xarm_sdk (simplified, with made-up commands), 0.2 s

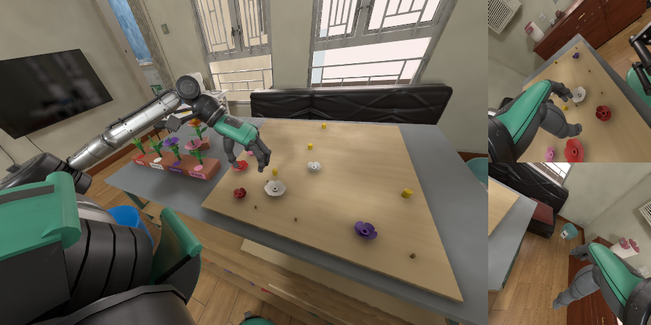R 482 -323 1134, 0 0 -100, 100 0 0, 96, tips 15 -12 123, 21 106 124, 4 106 125, -13 107 122, -28 104 102. L 379 320 939, 3 -4 -100, -40 92 -5, 58, tips 15 -10 125, 24 -83 125, 6 -84 126, -10 -40 66, -22 -39 59. Base. Head 45 30. Camera 165 64 1215, 48 61 -62, 69 -71 -16
right.set_servo_cartesian([481.9, -322.6, 1134.3, -180.0, 0.0, 90.0])
right.set_gripper_position(850)
right.move_thumb(14.9, -12.0, 123.1)
right.move_index(21.1, 105.6, 124.2)
right.move_middle(3.9, 106.3, 125.3)
right.move_ring(-12.5, 106.7, 121.6)
right.move_little(-28.1, 104.4, 102.2)
left.set_servo_cartesian([378.9, 320.0, 938.7, -176.9, 0.7, -156.4])
left.set_gripper_position(513)
left.move_thumb(15.0, -10.4, 124.7)
left.move_index(23.6, -83.1, 125.4)
left.move_middle(6.1, -83.7, 125.6)
left.move_ring(-10.2, -40.3, 66.0)
left.move_little(-21.8, -39.0, 59.2)
base.move(0.0, 0.0, 0.0)
head.move(44.9, 29.7)

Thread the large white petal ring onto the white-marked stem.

right.set_servo_cartesian([482.1, -322.8, 1134.0, -180.0, 0.0, 90.0])
left.set_servo_cartesian([389.2, 285.0, 924.4, -176.5, 0.9, -165.4])
left.set_gripper_position(514)
left.move_thumb(15.2, -10.2, 124.7)
left.move_index(23.6, -82.6, 125.5)
left.move_middle(6.1, -84.0, 125.7)
left.move_ring(-10.3, -40.4, 65.4)
left.move_little(-21.5, -39.0, 59.2)
